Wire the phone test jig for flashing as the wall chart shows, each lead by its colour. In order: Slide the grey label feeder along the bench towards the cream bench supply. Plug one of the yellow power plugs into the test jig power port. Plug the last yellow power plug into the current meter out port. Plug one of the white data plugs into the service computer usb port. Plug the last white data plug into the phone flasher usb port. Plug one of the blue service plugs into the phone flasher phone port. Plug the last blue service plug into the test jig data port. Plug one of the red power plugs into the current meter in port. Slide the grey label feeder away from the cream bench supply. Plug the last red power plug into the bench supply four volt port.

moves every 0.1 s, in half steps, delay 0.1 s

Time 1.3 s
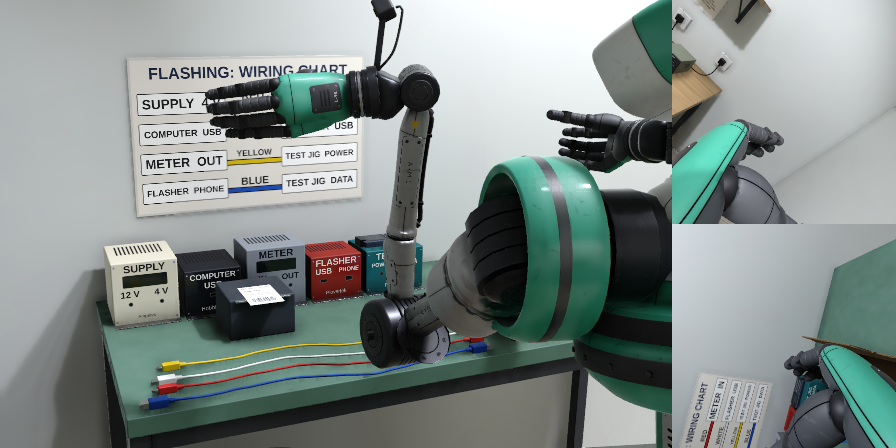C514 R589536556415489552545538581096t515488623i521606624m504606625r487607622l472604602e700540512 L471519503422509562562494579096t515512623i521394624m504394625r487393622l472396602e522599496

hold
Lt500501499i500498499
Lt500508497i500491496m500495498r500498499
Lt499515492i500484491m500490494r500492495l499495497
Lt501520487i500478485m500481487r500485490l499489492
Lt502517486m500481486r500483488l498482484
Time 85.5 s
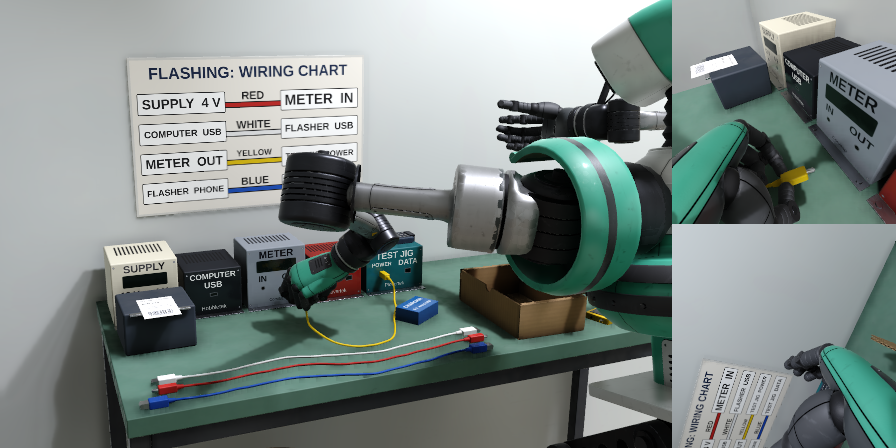C514 R575536599404489528522538590096t515488623i521606624m504606625r487607622l472604602e694541587 L485622587486588545596502527001t518466607i518443609m507455562r490458556l478459551e494550497

L489502544489482498500t502480487i504519486
L488510545494490499500t502484491i503516490
L490512534497496500500t501485491i503515490
L492508520t502482489i503517488
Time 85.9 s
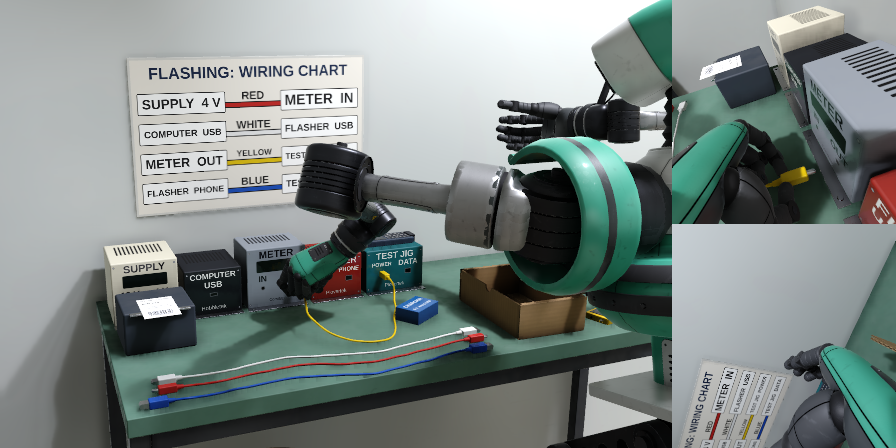C514 R575536599404489528522538590096t515488623i521606624m504606625r487607622l472604602e694541587 L483623595482592535591503541001t518465607i519443609m507455562r490457556l478458551e499550511

Lt502483490
L500498500t502486492i503514491
L500498500
hold
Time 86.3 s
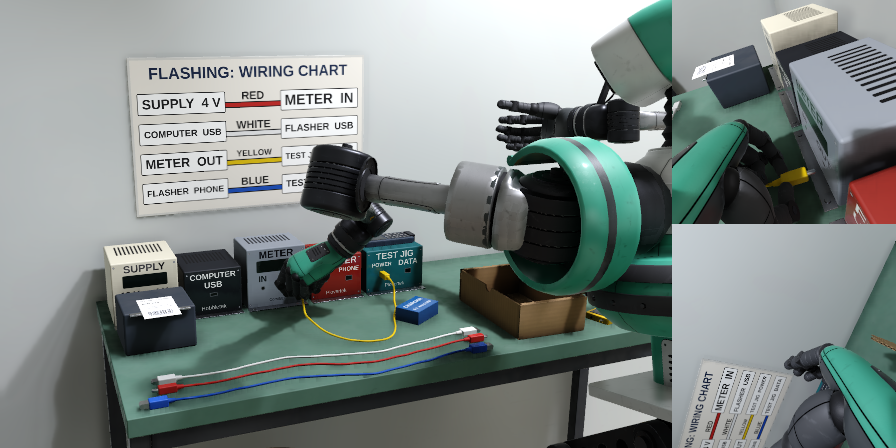C514 R575536599404489528522538590096t515488623i521606624m504606625r487607622l472604602e694541587 L482624598481592534591503541001t518466607i519443609m507455562r490457556l478458551e500551514

hold
L496500505
L492502510
L494502512
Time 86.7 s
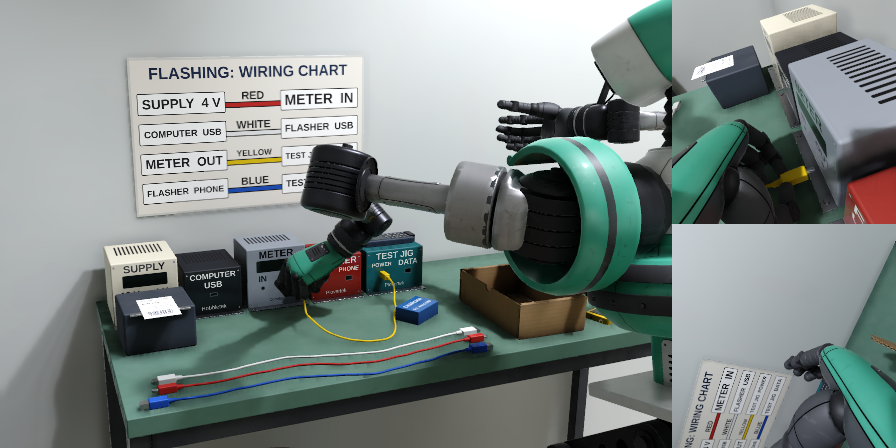C514 R575536599404489527522538590096t515488623i521606624m504606625r487607622l472604602e694541587 L481624598481592535591503541001t518466607i518443609m507455562r490457556l478458551e501551514

L495500511
L496496508
L499496508
L499496506
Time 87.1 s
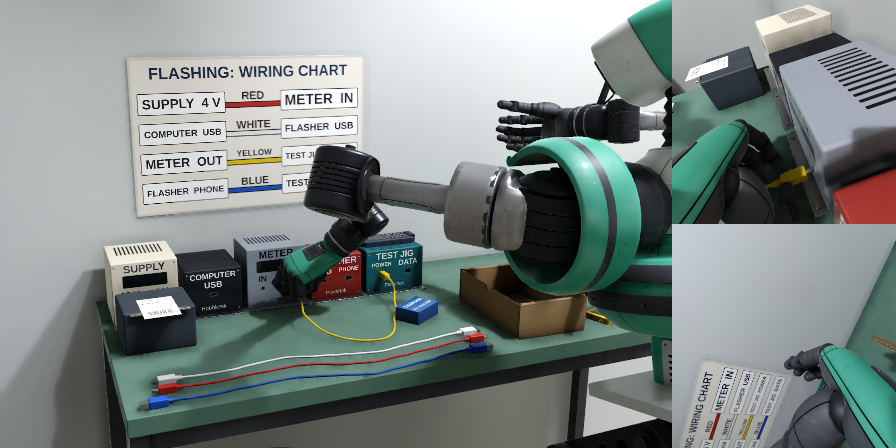C514 R575536599404489528522538590096t515488623i521606624m504606625r487607622l472604602e694541587 L480624601482592534591503541001t518466607i518443609m507455562r490457556l478458551e501551516

Lt502484491i504516490
Lt502481489i504518487
Lt503479487i505520485
L499498506t503476484i506523482
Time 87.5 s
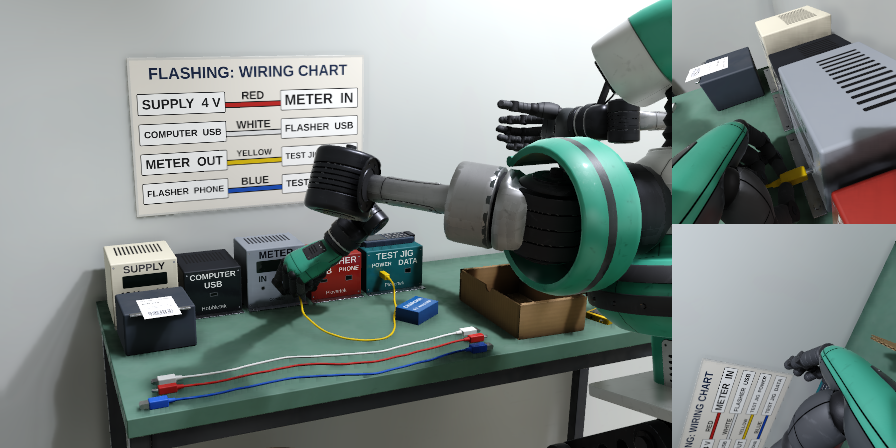C514 R575536599404489527522538590096t515488623i521606624m504606625r487607622l472604602e694541587 L480624601482592534591503541001t518466607i518443609m507455562r490457556l478458551e502551516

L500496510500498500500t503474481i506525479
L500494517500494500500t504474481
L499492523
L499494523503496500500t505474482
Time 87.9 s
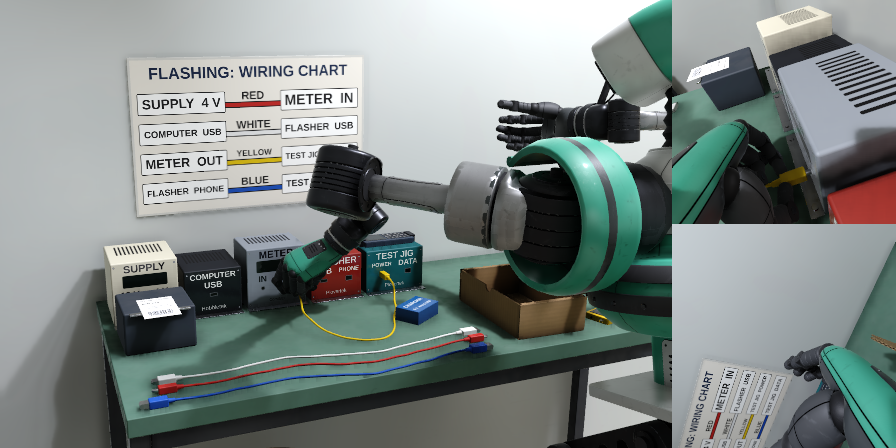C514 R575536599404489527522538590096t515488623i521606624m504606625r487607622l472604602e694541587 L480623602481592534590503543001t517465607i518443609m507455562r490457556l478458551e503552518

L499496520
L499498516500500500500
hold
hold
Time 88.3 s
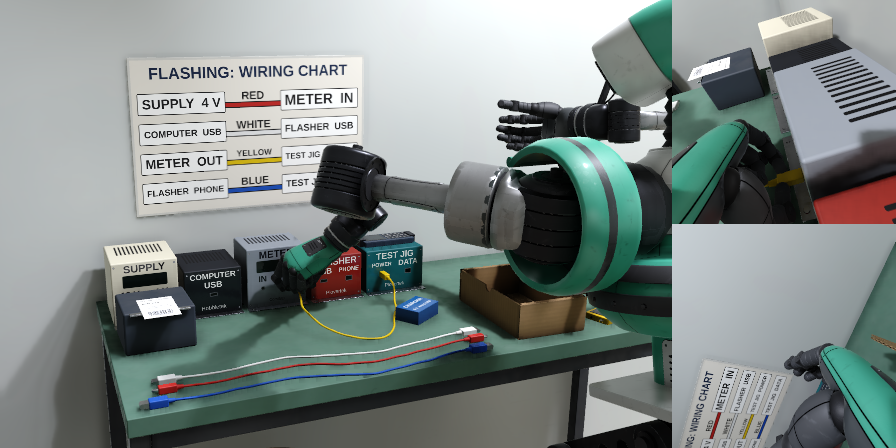C514 R575536599404489527522538590096t515488623i521606624m504606625r487607622l472604602e694541587 L479623604480592534589503545001t514464606i518442610m507455562r490457556l478458551e504552520

Lt507476484i506525480
L501496504t504488494i503514492
L501498502t500501500i500501500
L501498502i500499500
L501498502t500502500i500498500
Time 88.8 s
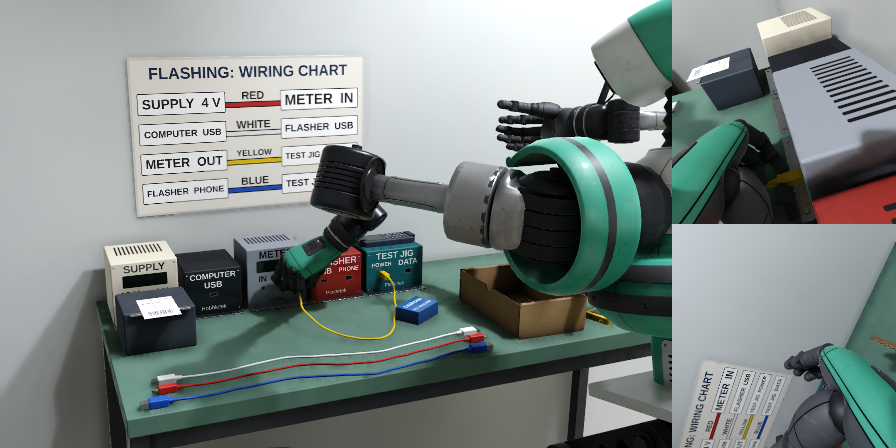C514 R575536599404489528522538590096t515488623i521606624m504606625r487607622l472604602e694541587 L479623604480592534589503545001t514465606i518443610m507455562r490457556l478458551e504552519

Lt500502500i500498500
L500498500t500504500i500497499
L502488496t501508501i499490498m500501505r500501502l500501501
L501476492t501512500i499487497m500502507r500502506l501502505
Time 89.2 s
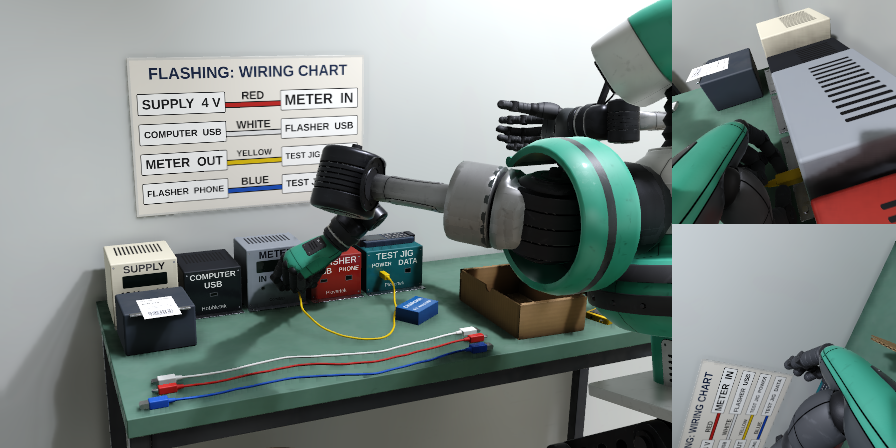C514 R575536599404489528522538590096t515488623i521606624m504606625r487607622l472604602e694541587 L479623604480592534589503545005t514467606i518439610m507455562r490457556l478458551e504552519

L498462480500496500500t500514502i498485498m500501508r500501504l500502504
L489452464500492500500t499516508i498485506m500501507r500501507l501502506
L472456442503484500500t499516515i498484516
L457464425503478500500t503515515i500489516m500500503r500501505l501501504
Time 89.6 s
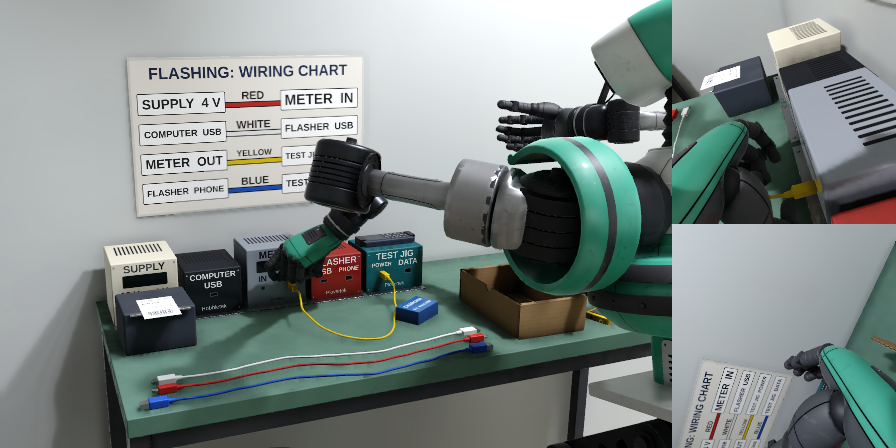C514 R575536599404489527522538590096t515488623i521606624m504606625r487607622l472604602e694541587 L479615599479592533588503547028t514483610i516422609m507457571r490459561l478460555e501548515

L452472417503474500500t502509509r500500502
L450478415503472500500t502503503i500497503
L451486412503472500500t500501501
L451492409501472502500t500501500
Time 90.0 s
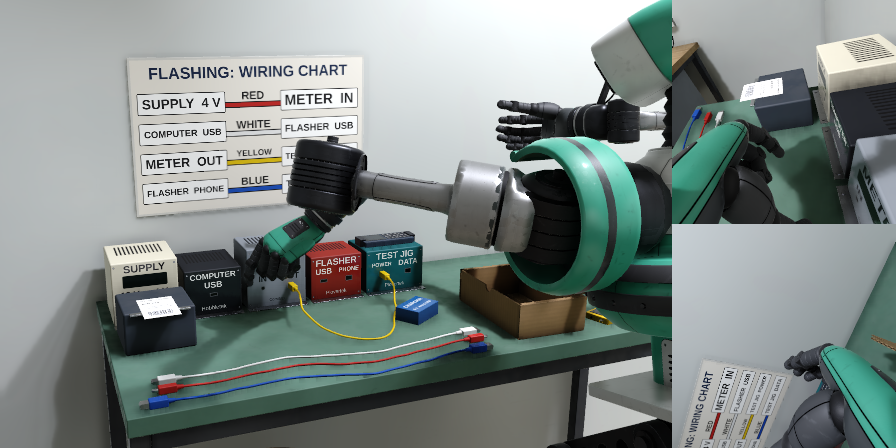C514 R575536599404489527521538590096t515488623i521606624m504606625r487607622l472604602e694541587 L468608582472591532578502563049t516497624i515410625m507457574r490460566l479461559e495547501

L452498407501472502500t499501500
L452504407503472500500
L455508407502472503500
L456512409502472503500
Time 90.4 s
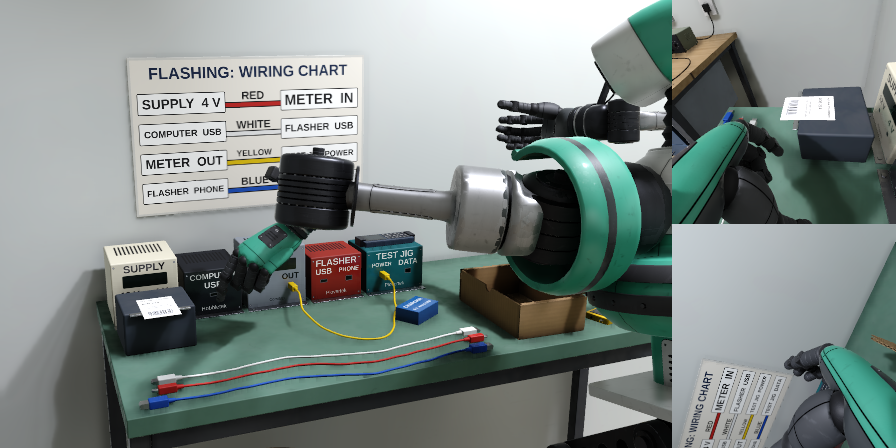C514 R575536599404489527521538590096t515488623i521606624m504606625r487607622l472604602e694541587 L458608562466590527563501578051t515498624i515408625m507457574r490460566l479461559e492549486

L459520409501472502500
L460526411501472502500
L464532418502474503500
L469532427501476502500
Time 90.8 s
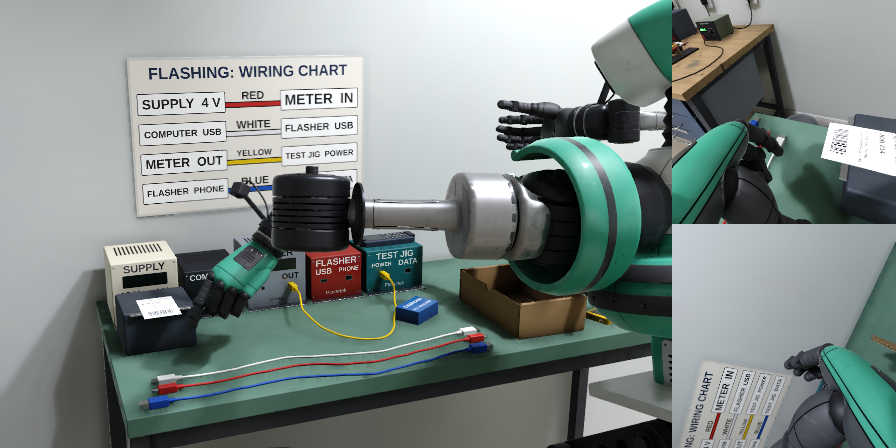C514 R575536599404489527522538590096t515488623i521606624m504606625r487607622l472604602e694541587 L448612541459589521545500589051t515498624i515408625m507457574r490460566l479461559e492553473

L478524447501484502500
L487514468501490502500
L494506485
hold
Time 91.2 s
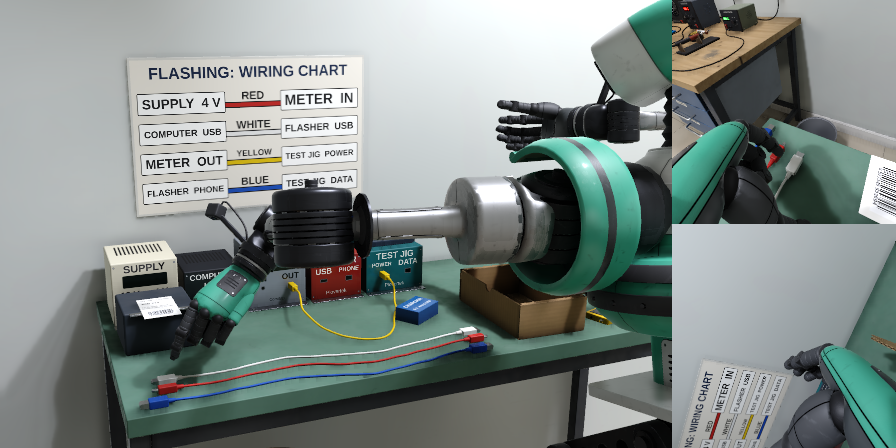C514 R575536599404489527522538590096t515488623i521606624m504606625r487607622l472604602e694541587 L443617529455588516534500594051t515498624i515408625m507457574r490460566l479461559e493555467

hold
hold
L497512500
L493526497499498498500
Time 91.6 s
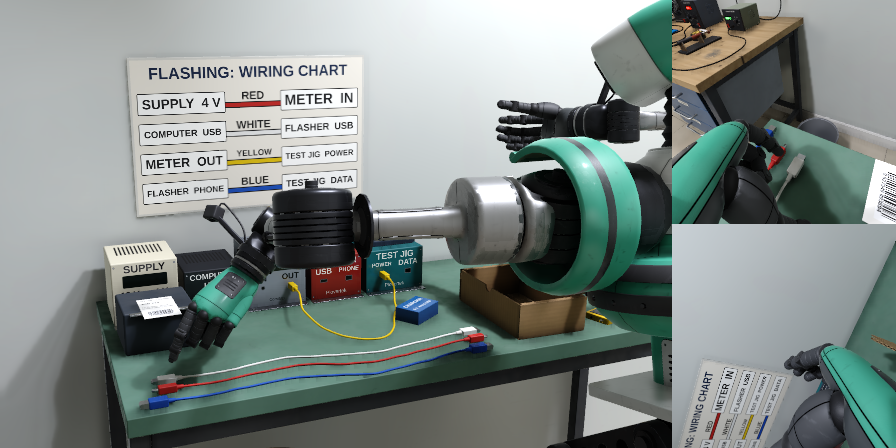C514 R575536599404489528522538590096t515488623i521606624m504606625r487607622l472604602e694541587 L443618529455588516533500594051t515498624i515408625m507457574r490460566l479461559e493555467

L492534499e497496517
L493534500
L497528502
L497524507
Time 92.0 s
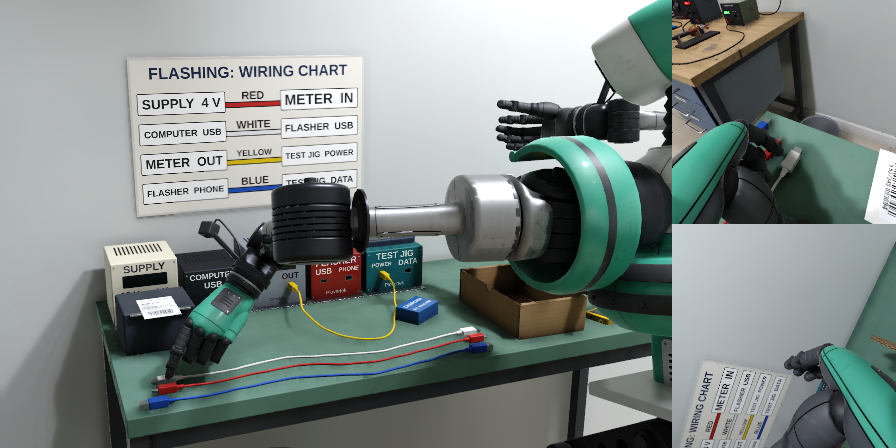C514 R575536599404489528522538590096t515488623i521606624m504606625r487607622l472604602e694540587 L441625528456588515532500595051t515498624i515408625m507457574r490460566l479461559e492555470

L494512516
L492502523
L492500523
L494500519
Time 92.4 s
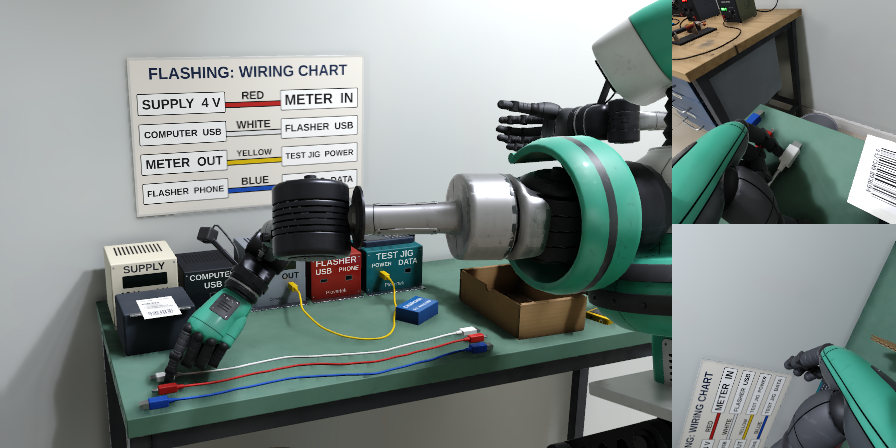C514 R575536599404489528522538590096t515488623i521606624m504606625r487607622l472604602e694540587 L440627532456588515532500595051t516498624i515408625m507457574r490460566l479461559e492555474

L497500509t499501500
hold
hold
L499488498t499497498i500505495
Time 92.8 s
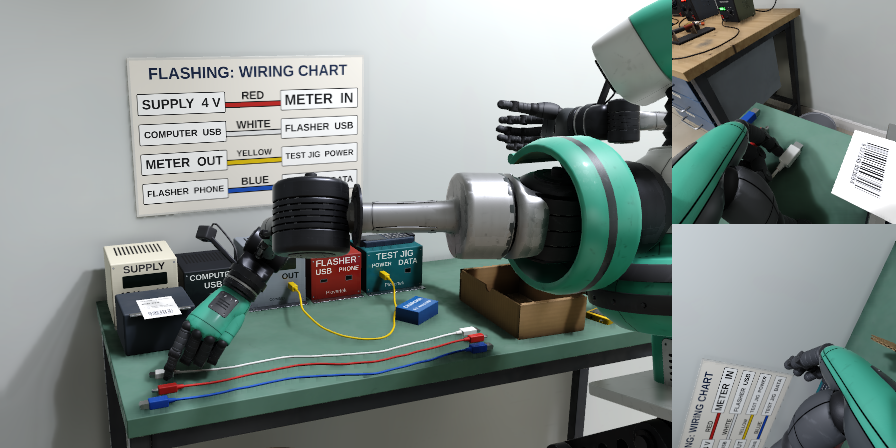C514 R575536599404489527522538590096t515488623i521606624m504606625r487607622l472604602e694540587 L439627534456588515532500595051t515498624i515408625m507457574r490460566l479461559e492555477

L499476496498498501500t500492492i500511487
L499474491498488501500t501487484i501512483
L495482489500478500500t501490484i502510487
L491490487500470500500t501491489i502510494
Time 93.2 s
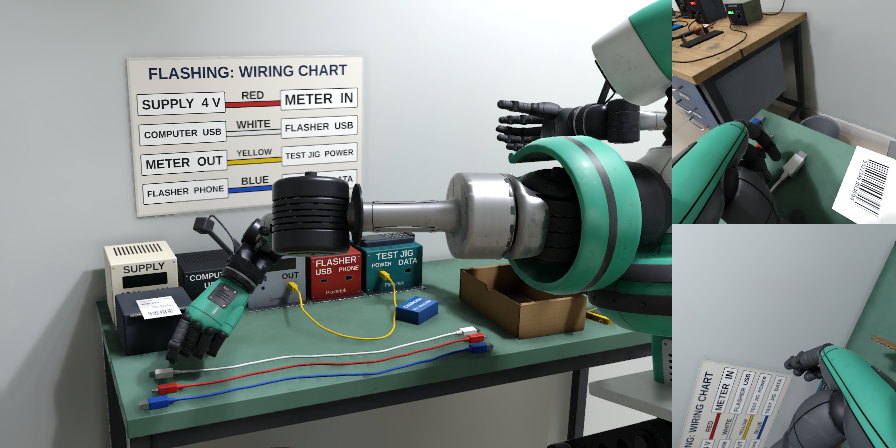C514 R575536599404489527522538590096t515488623i521606624m504606625r487607622l472604602e694540587 L439623532455588512526500596033t516487614i515421611m507457574r490460566l479461559e492554476

L490496485500464500500t501490496i501510499
L488500486500464500500t500493499i500505500
L489500488500464500500t500497500i500504500
L492504489500464500500e502500545
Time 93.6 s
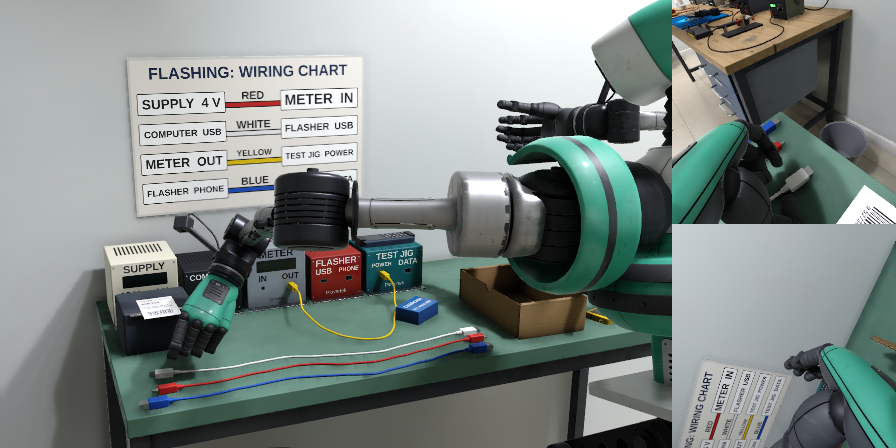C514 R575536599404489528522538590096t515488623i521606624m504606625r487607622l472604602e694540587 L436623529453588500501500600018t517477607i517431608m507457574r490460566l479461559e492554482

L493510493500466500500t501500500
L495510496500472500500t501497500i500501500
L499510498500480500500t500496500
L500506500500490500500t500499499i501503499
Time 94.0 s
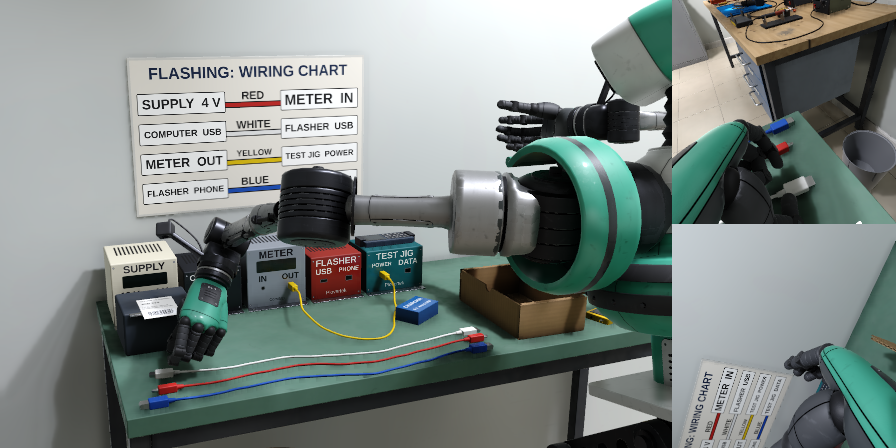C514 R575536599404489528522538590096t515488623i521606624m504606625r487607622l472604602e694540587 L435625527455588489477501597016t517476607i517433608m507457574r490460566l479461559e493555491

L500502500500496500500t500495498i501507498m500500498r500500498l500499498
Lt500500499i500501500m500500501r500500501l500499500
L500500500t500499501i499497501r500500501l500500501
L500502500t500501501
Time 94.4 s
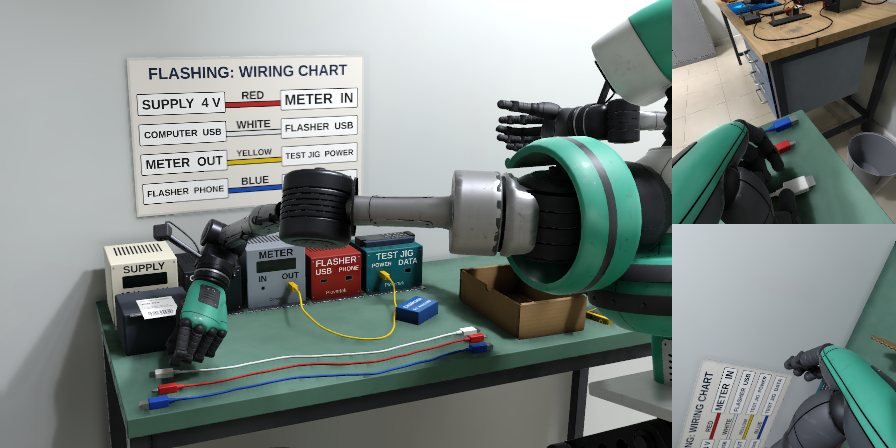C514 R575536599404489527522538590096t515488623i521606624m504606625r487607622l472604602e694540587 L435625527455588487474501597011t517473605i518436607m507457573r490460565l479461559e493556493

L500510500500502500500
L502518499500504500500
L502524499501504502500
L499526498501504502500
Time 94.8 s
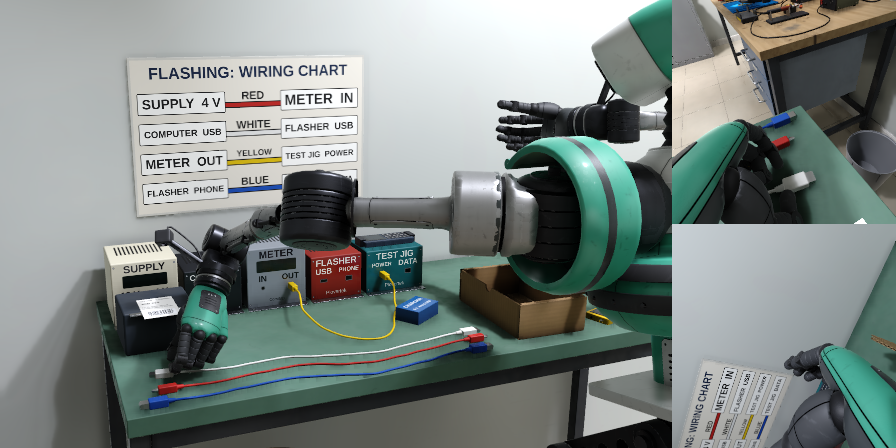C514 R575536599404489527522538590096t515488623i521606624m504606625r487607622l472604602e694540587 L435628527455588488476500597013t517473606i517433608m507457575r490460566l479461560e493556494

L499520498
L500512500
L501506502
hold
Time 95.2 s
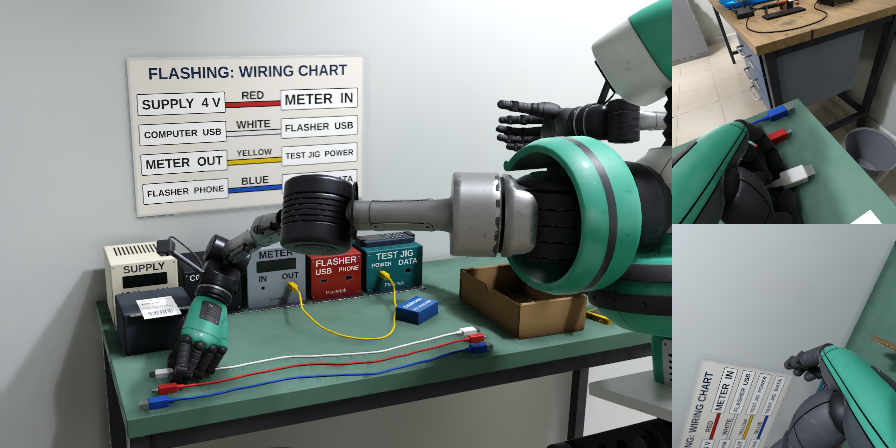C514 R575536599404489528522538590096t515488623i521606624m504606625r487607622l472604602e694540587 L435632527454588489477500597013t517473606i517433608m507457575r490460566l479461560e493558494

L500504500
hold
Lt500498500i500502500
Lt500495500i501505500
L500502500
Li500504501
Li500504501
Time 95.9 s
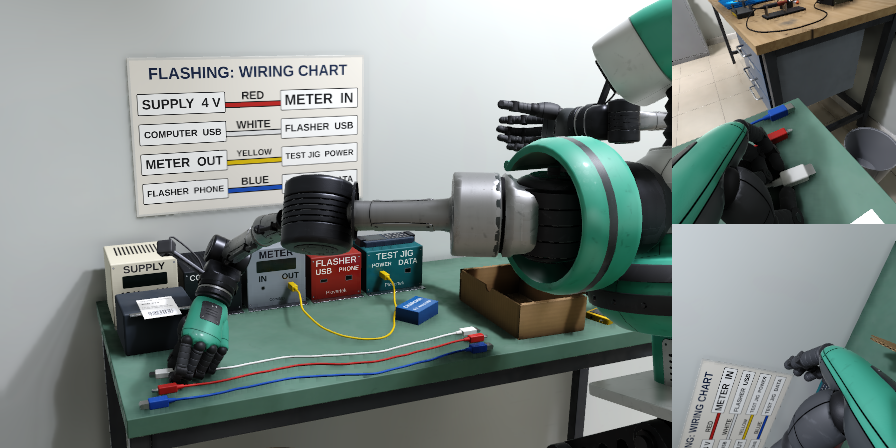C514 R575536599404489528522538590096t515488623i521606624m504606625r487607622l472604602e694541587 L435632527454588489477500597008t518470606i518437607m507457575r490460566l479461560e493558494

Li500504501
Lt500498500i501505500
Lt500497499i501504498m500500499r500500499l500500499
Lt501487493i502512492m500500497r500500497l500500498
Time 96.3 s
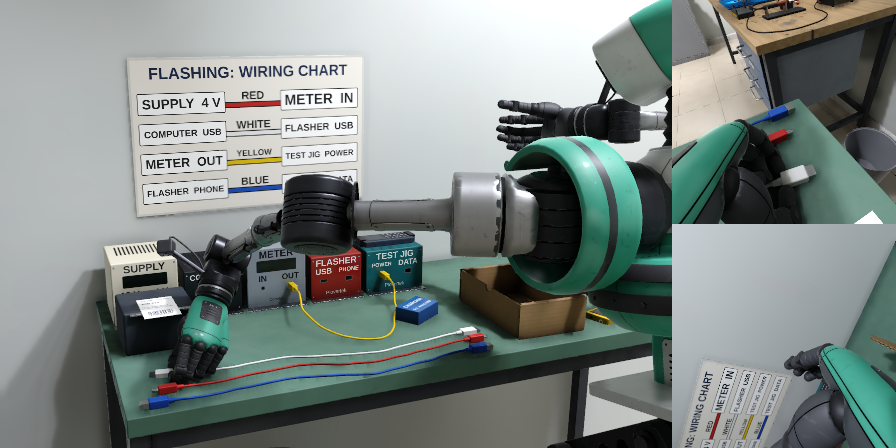C514 R575536599404489527522538590096t515488623i521606624m504606625r487607622l472604602e694540587 L435632527454588489477500597005t518468606i518440608m507457575r490460566l479461560e493558494

Lt502479487i504519486l501500497
L500500500t503477486i505521485m500500497r500500497
Lt503475485i505523484m500500497r500500497l501499497
Lt502477486i505522486m500500497r500500497
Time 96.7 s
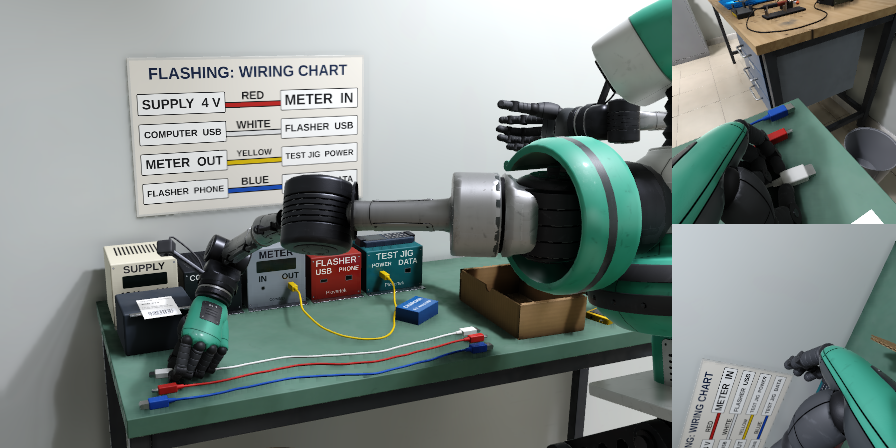C514 R575536599404489528522538590096t515488623i521606624m504606625r487607622l472604602e694540587 L435632527454588489477500597004t518467606i518440607m507456572r490460563l479461557e493558494

Lt501481489i504519489m500500497r500500497l500500498
Lt501479486i504520486m500500497r500500497l500500498
L499498498t502475483i505523482m500500497l500500498
L493494497m500500497r500499497l500499498
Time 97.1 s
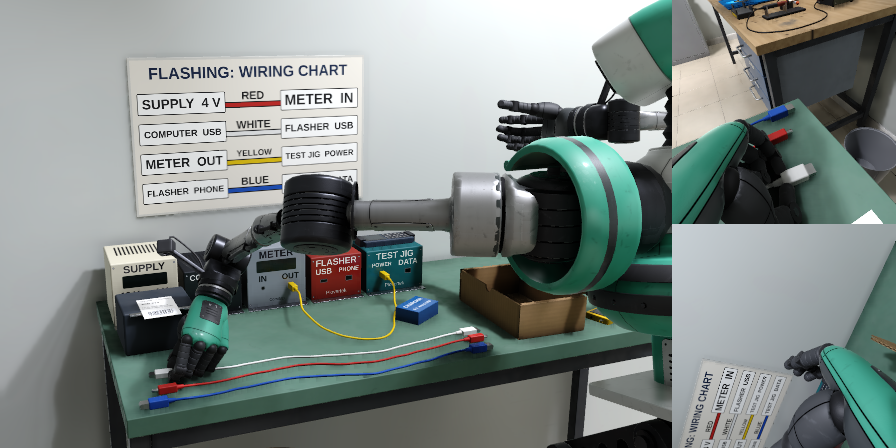C514 R575536599404489527522538590096t515488623i521606624m504606625r487607622l472604602e694540587 L435632527454588489477500597003t519467607i518441608m507456568r490460560l479461554e493558494

L485488493500502500500t502477485i505522484m500500497l500499498
L471480486500506500500t501481488i503519487m500500497r500499498l500499498
L456476479500512500500t501485492i503515491m500500497r499499498l500499498
L447476473500520500500t500489494i502512493m500499498
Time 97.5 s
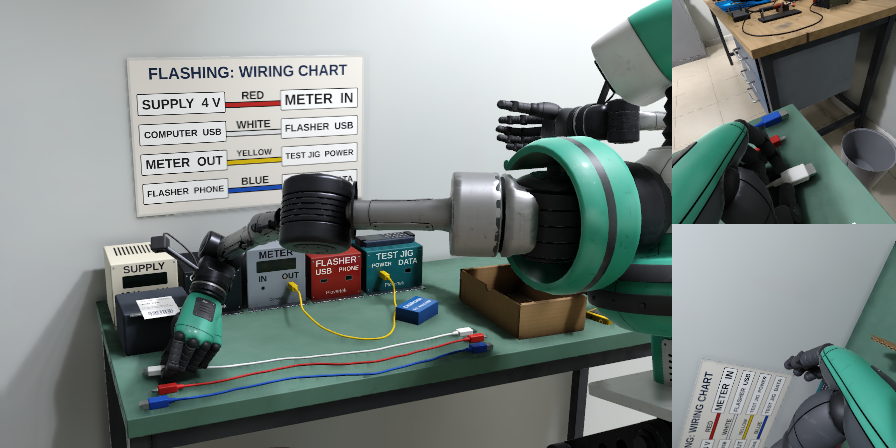C514 R575536599404489527522538590096t515488623i521606624m504606625r487607622l472604602e694540587 L431629526454588490479500598003t519467607i518441608m507456564r490459557l478459552e493557493

L449480472500528500500r499499499l500499499
L479484483500536500500t500487493i503513492m500499500r500498499l500499500
L515484504500540500500t501484491i504515490r500499500
L545484520501542502500t501485492i503515491r500499500
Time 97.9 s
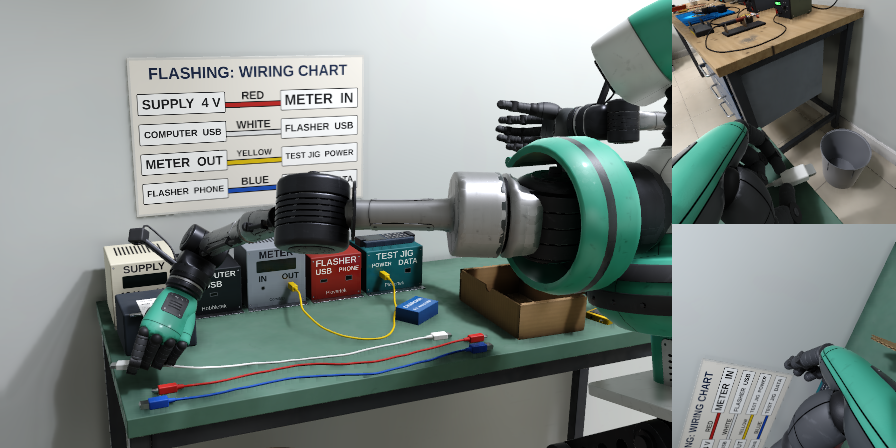C514 R575536599404489527522538590096t515488623i521606624m504606625r487607622l472604602e694540587 L422625521453588500499500600004t518467607i518441608m507455562r490458555l478458550e492555484

L564484529500542503500t502485491i503516490
L574474533498540501500t501487493i503513492
L581464536499538498500t501485491i503515490
L581458539499540498500t501482489i504518488
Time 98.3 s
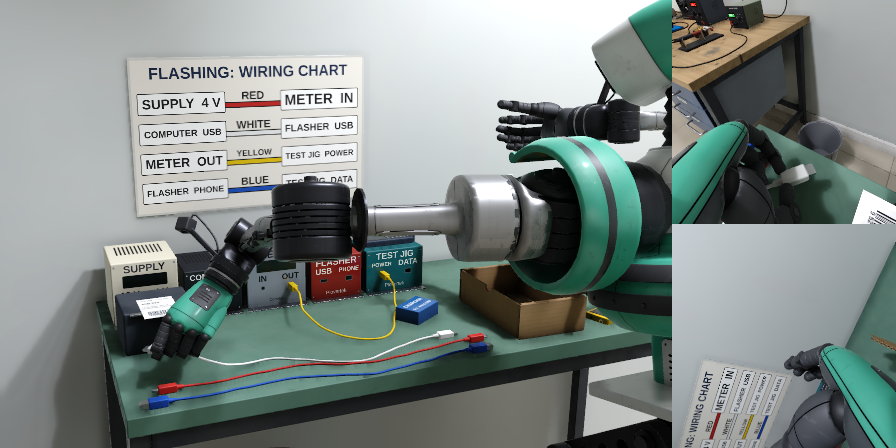C514 R575536599404489527522538590096t515488623i521606624m504606625r487607622l472604602e694541587 L435621527455588514531500595004t518467607i518441608m507455562r490457555l478458551e492554470

L574458546498540501500t502480488i503520486
L557470558498542501500t503478486i503522484
L541482566497542500500t503476484i505524482
L530492574498542501500t503477485i505522483
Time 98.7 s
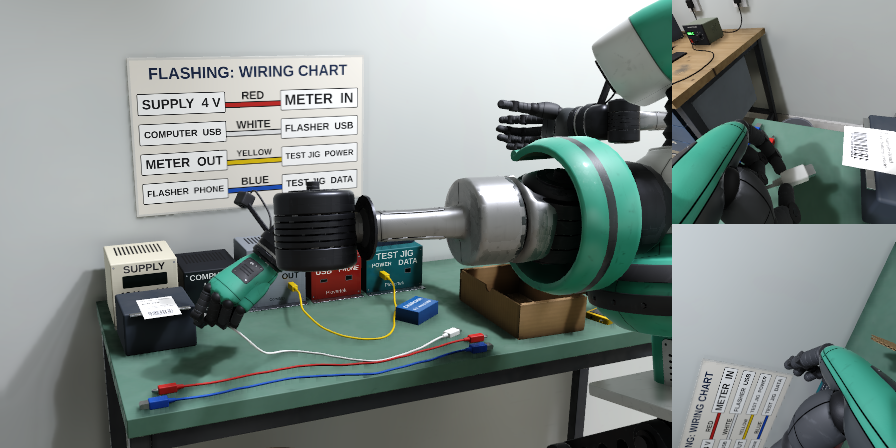C514 R575536599404489527522538590096t515488623i521606624m504606625r487607622l472604602e694540587 L451612538461588527558501581004t518467606i518441609m507455562r490457555l478458551e493555465

L522498577500542500500t502481488i504519487m500499499r500499499
L507508583500542500500t501485492i503515491l500500499e495490535
L491518589500542500500t501485491i503516490e495484542
L476528592500540500500t501482489i504518488
